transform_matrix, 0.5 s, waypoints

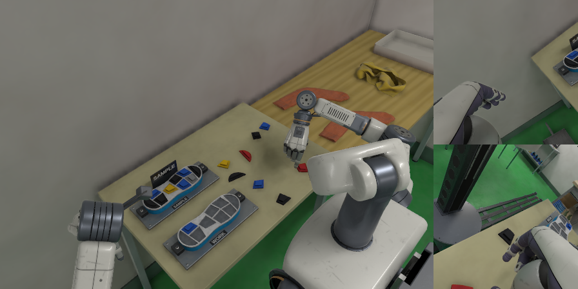R 408 -366 80, 0 2 -100, -43 90 2, 25, tips 15 19 125, 15 74 126, 6 43 74, -10 40 66, -21 39 60. L 451 350 313, 0 0 -100, -100 0 0, 96, tips 15 12 123, 21 -106 124, 4 -106 125, -13 -107 122, -28 -104 102. Camera -57 443 1010, 55 -48 -68, -69 -73 -4
right matrix: -0.903 -0.429 -0.004 0.408 -0.429 0.903 0.020 -0.366 -0.005 0.019 -1.000 0.080; gripper: 0.025; thumb: 0.015 0.019 0.125; index: 0.015 0.074 0.126; middle: 0.006 0.043 0.074; ring: -0.010 0.040 0.066; little: -0.021 0.039 0.060
left matrix: 0.001 -1.000 0.001 0.451 -1.000 -0.001 -0.001 0.350 0.001 -0.001 -1.000 0.313; gripper: 0.096; thumb: 0.015 0.012 0.123; index: 0.021 -0.106 0.124; middle: 0.004 -0.106 0.125; ring: -0.013 -0.107 0.122; little: -0.028 -0.104 0.102

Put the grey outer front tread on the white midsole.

right matrix: -0.879 -0.478 -0.004 0.389 -0.478 0.879 0.002 -0.486 0.002 0.004 -1.000 0.047; thumb: 0.015 0.019 0.124; ring: -0.010 0.040 0.065; little: -0.021 0.040 0.059
left matrix: 0.002 -1.000 0.000 0.452 -1.000 -0.002 0.001 0.350 -0.001 0.000 -1.000 0.312
